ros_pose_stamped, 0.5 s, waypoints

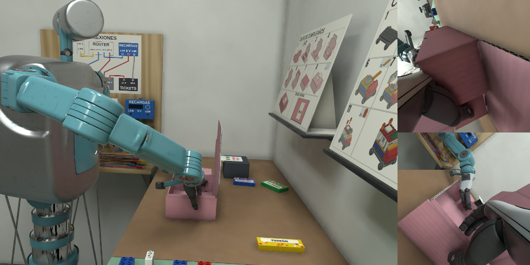R 513 -102 60, 18 28 -94, -1 96 28, 42, tips 15 19 124, 21 76 125, 4 77 125. L 534 115 41, 89 -1 -46, 1 100 -1, 0, tips 15 -40 124, 22 -51 125, 5 -52 125. Base. Camera 532 -1022 450, -2 98 -19, 100 3 4
right_pose: {position: {x: 0.5130, y: -0.1017, z: 0.0596}, orientation: {x: 0.007, y: 0.985, z: 0.142, w: 0.093}}
right_gripper: {position: 0.0422}
right_thumb: {thumb_x: 0.0148, thumb_y: 0.0194, thumb_z: 0.1240}
right_index: {index_x: 0.0209, index_y: 0.0759, index_z: 0.1252}
right_middle: {middle_x: 0.0041, middle_y: 0.0773, middle_z: 0.1249}
left_pose: {position: {x: 0.5344, y: 0.1153, z: 0.0408}, orientation: {x: 0.002, y: 0.854, z: -0.006, w: 0.521}}
left_gripper: {position: 0.0000}
left_thumb: {thumb_x: 0.0150, thumb_y: -0.0399, thumb_z: 0.1240}
left_index: {index_x: 0.0218, index_y: -0.0515, index_z: 0.1255}
left_middle: {middle_x: 0.0051, middle_y: -0.0518, middle_z: 0.1250}
base: {forward: 0.0000, left: 0.0000, turn_left: 0.000}

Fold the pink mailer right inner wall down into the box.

right_pose: {position: {x: 0.5124, y: -0.1059, z: 0.0411}, orientation: {x: 0.007, y: 0.975, z: 0.062, w: 0.214}}
right_gripper: {position: 0.0304}
right_thumb: {thumb_x: 0.0152, thumb_y: 0.0265, thumb_z: 0.1241}
right_index: {index_x: 0.0208, index_y: 0.0698, index_z: 0.1252}
right_middle: {middle_x: 0.0041, middle_y: 0.0719, middle_z: 0.1248}
left_pose: {position: {x: 0.5332, y: 0.1160, z: 0.0312}, orientation: {x: 0.005, y: 0.845, z: -0.003, w: 0.535}}
left_thumb: {thumb_x: 0.0197, thumb_y: -0.0709, thumb_z: 0.1080}
left_index: {index_x: 0.0189, index_y: -0.0309, index_z: 0.1154}
left_middle: {middle_x: 0.0050, middle_y: -0.0420, middle_z: 0.1195}
base: {forward: 0.0002, left: 0.0000, turn_left: 0.000}
